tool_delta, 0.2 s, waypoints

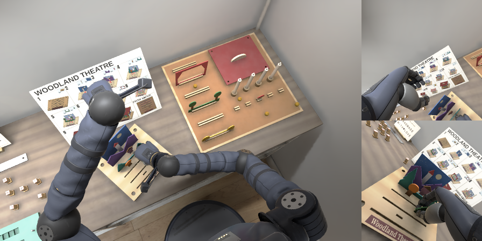R -147 1039 204, -7 100 4, -79 -8 61, 0, tips 15 41 125, 23 55 125, 6 54 125, -10 43 56, -22 42 51. L -201 698 300, 0 100 0, 56 0 -83, 30, tips 15 -24 124, 21 -69 126, 4 -69 125, -12 -70 122, -27 -72 109. Base. Camera 1083, 0 94 33, 100 0 0

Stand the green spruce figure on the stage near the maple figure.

R500500500t500513496i499494498m499494497r500500500l501499501 L500500500500500500499t500500500i500500500m500500500r500500500l500500500 B500500500
